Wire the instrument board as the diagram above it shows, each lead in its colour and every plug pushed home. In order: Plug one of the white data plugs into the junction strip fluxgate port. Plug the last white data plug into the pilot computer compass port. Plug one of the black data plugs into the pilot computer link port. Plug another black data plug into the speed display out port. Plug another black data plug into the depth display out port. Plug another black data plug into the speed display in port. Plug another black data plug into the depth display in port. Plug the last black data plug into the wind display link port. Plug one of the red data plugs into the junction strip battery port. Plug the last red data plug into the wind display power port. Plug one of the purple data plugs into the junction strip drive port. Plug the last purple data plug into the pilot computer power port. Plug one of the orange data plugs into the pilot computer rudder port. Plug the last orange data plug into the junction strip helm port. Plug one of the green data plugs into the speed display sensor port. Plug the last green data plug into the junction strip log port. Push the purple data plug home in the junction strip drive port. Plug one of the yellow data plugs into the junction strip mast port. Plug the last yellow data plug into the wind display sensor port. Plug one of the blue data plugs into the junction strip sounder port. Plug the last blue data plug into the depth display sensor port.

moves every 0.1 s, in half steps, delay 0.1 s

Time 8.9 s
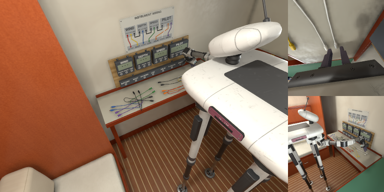C543 R599716572542586528444500583025e619652478

R502502501
R506514505
R511528510
R515534511
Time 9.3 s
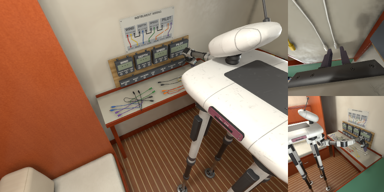C543 R599717573542587528445500583025e618653478

R513530510
R512526508
R508522506
R505512504
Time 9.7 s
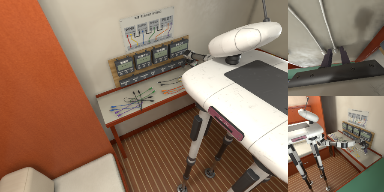C543 R602723575542587528445500583025e618658479

hold
R502506501500500500475
hold
hold
hold
